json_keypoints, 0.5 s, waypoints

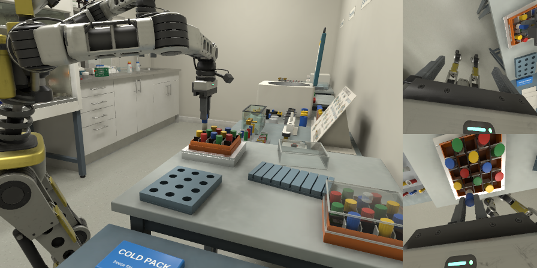R 529 -177 127, 0 0 -100, -78 -62 0, 20. L 402 27 326, 0 0 -100, 0 -100 0, 110. Base. Camera 25 -983 337, 50 82 -28, 86 -51 3
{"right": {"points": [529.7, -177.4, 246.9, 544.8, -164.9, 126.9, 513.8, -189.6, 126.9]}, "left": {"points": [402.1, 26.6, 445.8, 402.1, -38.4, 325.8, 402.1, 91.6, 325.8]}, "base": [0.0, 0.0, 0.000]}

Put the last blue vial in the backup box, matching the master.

{"right": {"points": [529.4, -178.1, 205.7, 542.3, -167.5, 85.7, 516.1, -188.4, 85.8]}, "left": {"points": [402.1, 26.6, 445.9, 402.1, -38.4, 325.9, 402.2, 91.6, 325.8]}, "base": [0.2, 0.0, 0.000]}
